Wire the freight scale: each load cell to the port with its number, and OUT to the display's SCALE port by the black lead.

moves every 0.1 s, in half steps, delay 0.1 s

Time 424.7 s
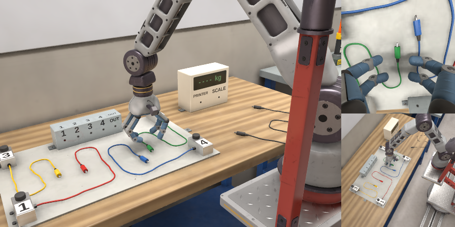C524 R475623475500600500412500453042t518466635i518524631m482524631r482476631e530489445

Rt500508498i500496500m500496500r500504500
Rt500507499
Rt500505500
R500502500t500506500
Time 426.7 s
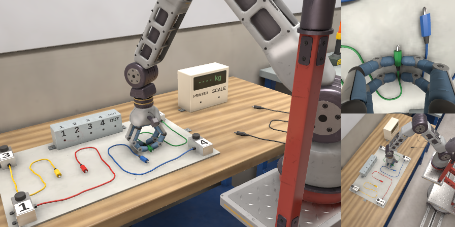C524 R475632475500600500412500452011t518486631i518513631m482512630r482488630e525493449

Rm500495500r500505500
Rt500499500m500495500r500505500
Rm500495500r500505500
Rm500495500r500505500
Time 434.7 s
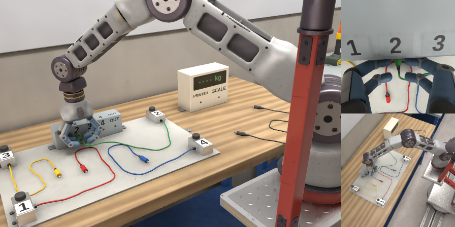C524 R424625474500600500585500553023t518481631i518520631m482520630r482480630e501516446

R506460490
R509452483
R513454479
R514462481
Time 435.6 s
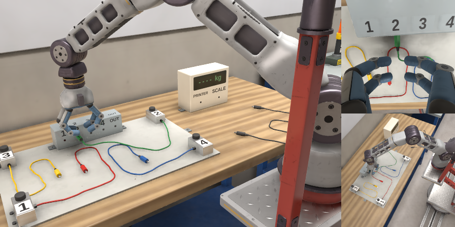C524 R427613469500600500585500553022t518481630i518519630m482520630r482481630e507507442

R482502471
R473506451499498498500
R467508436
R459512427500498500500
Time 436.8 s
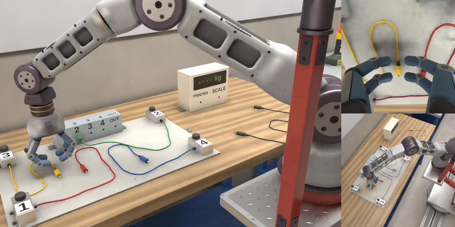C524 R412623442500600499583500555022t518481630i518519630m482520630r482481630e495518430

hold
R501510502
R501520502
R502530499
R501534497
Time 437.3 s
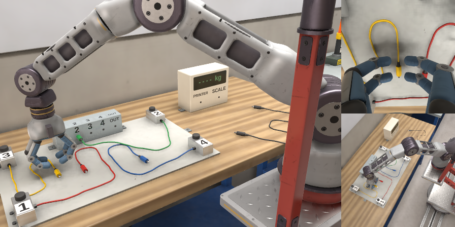C524 R412625442500600499583500555022t518481630i518519630m482520630r482481630e495519430

R502534499500498500500
R502526499
R502514499
hold
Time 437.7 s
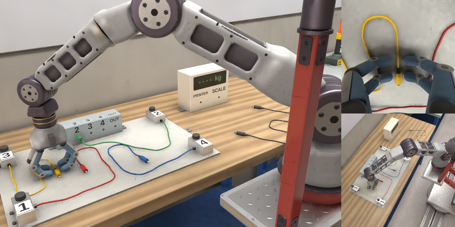C524 R413631442500600499583500556022t518481630i518519630m482520630r482481630e493522430

hold
Rt500501500i500499500m500499500r500502500
Rt500504500i500495500m500496500r500505500
hold
Rt500504500m500496500r500505500
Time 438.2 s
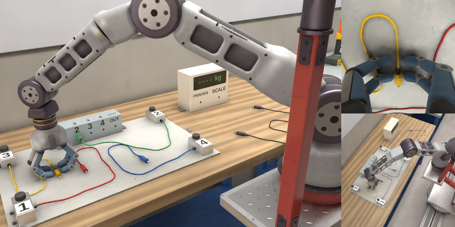C524 R413632442500600499583500556017t518483630i518517630m482518630r482483630e493522430

Rt500503500i500496500m500496500r500505500
Ri500496500m500496500r500505500
Rt500503500i500496500m500496500r500505500
Rt500503500i500496500m500501500r500499500
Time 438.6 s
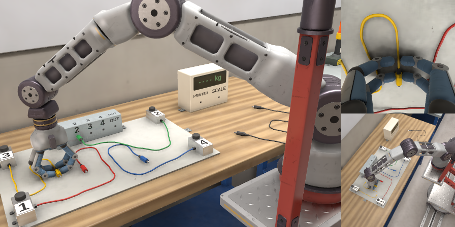C524 R413632442500600499583500556009t518487630i518512630m482515631r482488631e493522430

Rt500504501i500496501
Rt500504501i500496501
Rt500504500i500495500
Rt500504500i500495500
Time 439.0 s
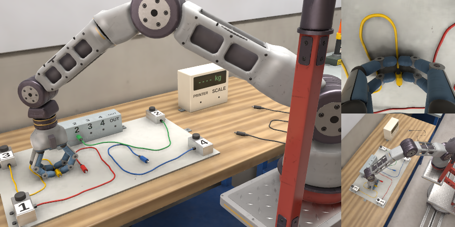C524 R413632442500600499583500556001t518491631i518508631m482516631r482486631e493522430

Rt500504500i500495500
Rt500502500i500499500
Rt500507495i500487492m500488494r500512494
Rt500515488i500477481m500477485r500523484
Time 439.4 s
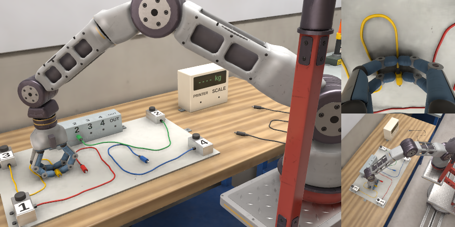C524 R413632442500600500583500556000t518492632i518507632m482516630r482486631e493521430

Rt500520482i500470472m500470477r500530476
Rt500520483i500470473m500472479r500528478
Ri500470474
Rm500473480
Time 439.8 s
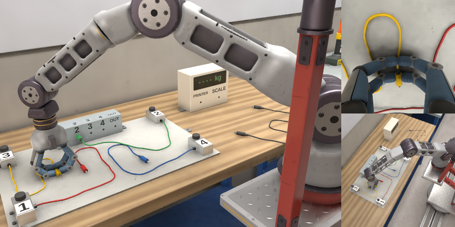C524 R413632442500600499583500556000t518493630i518506630m482512628r482489629e493522430

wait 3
R502490503502496499500
R504480507502490499500
R509466511502480499500
R513458518502466499500
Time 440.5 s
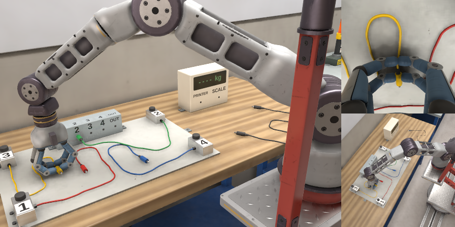C524 R413629443501600500580499560000t518493630i518506630m482512628r482489629e494521430

R520452523503446498500
R524454530504428495500
R529460534505412497500
R531468540506400499500
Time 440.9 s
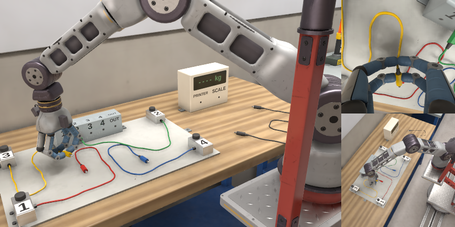C524 R418620448502600504547496588000t518493630i518506630m482512628r482489629e498514431

R533476539509394500500
R532486537509394500500
R534494536508394502500
R532498537506394503500
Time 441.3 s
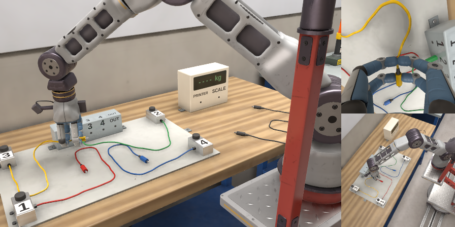C524 R424616457496600509474490596000t518493630i518506630m482512628r482489629e505506433

R531500535506398506500
R529502536504402507500
R529500534502406508500
R528500533501408506500
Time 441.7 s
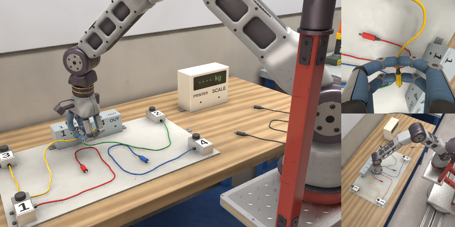C524 R431616465484599505413483547000t518493630i518506630m482512628r482489629e514498438

R527500531501410506500
R524504530499414507500
R522506531498418505500
R516514528498426505500
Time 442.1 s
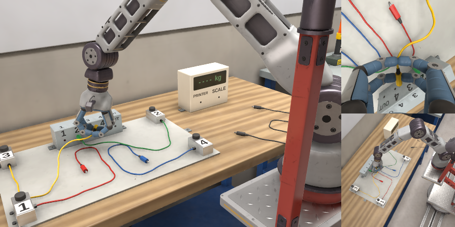C524 R436616471479598495402479494000t518493630i518506630m482512628r482489629e517497443

R509522520497436504500
R501534513497454504500
R492536507498472501500
R492532502498484501500
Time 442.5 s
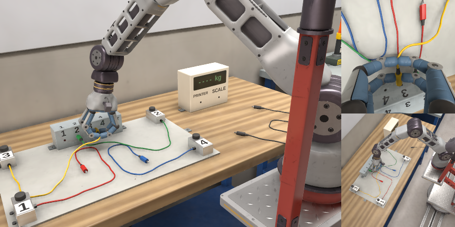C524 R437621474480597486413476457000t518493630i518506630m482512628r482489629e516501450

R493524499
R496514500501496502500
hold
hold
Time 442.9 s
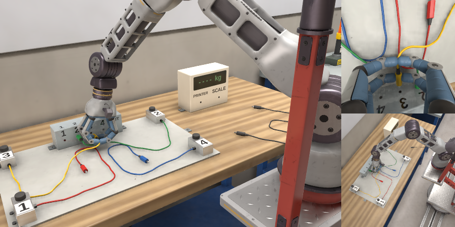C524 R436626474481597485416476452000t518493630i518506630m482512628r482489629e513505452

hold
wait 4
R499500503
R498500508500498500500
R497500511500496500500
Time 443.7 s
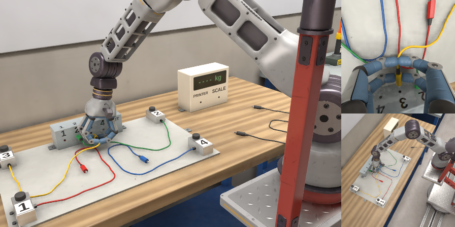C524 R435626475481597485416476452000t518493630i518506630m482512628r482489629e513505452

R494500510r500528479
R493500508i500471475
R493502508
R494500510
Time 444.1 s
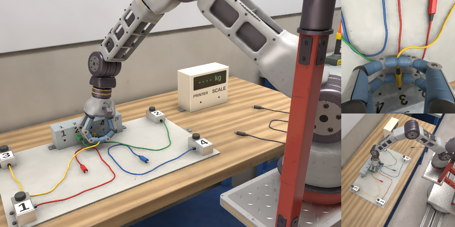C524 R434626477481597484417476450000t518494630i518505630m482512628r482489629e512507453

R494500510
R492498511
R492498511
R493498513
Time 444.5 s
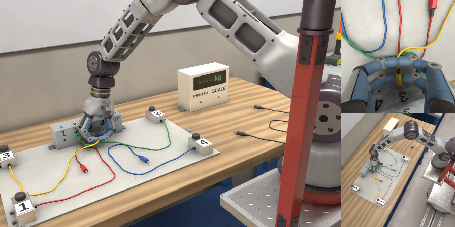C524 R433626479481597484417476450000t518494630i518505630m482512628r482489629e511508454

R492498514
R491498517
R487496519
R489496518
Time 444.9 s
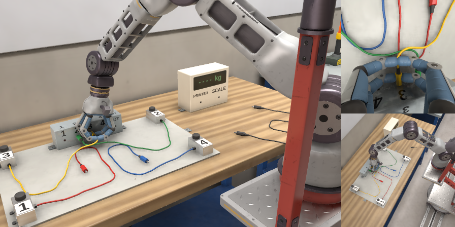C524 R432626480481597484417476450000t518494630i518505630m482512629r482489629e511508455

R488496520
R500500500500500500500
R500498500m500472480
R499496503500500500500
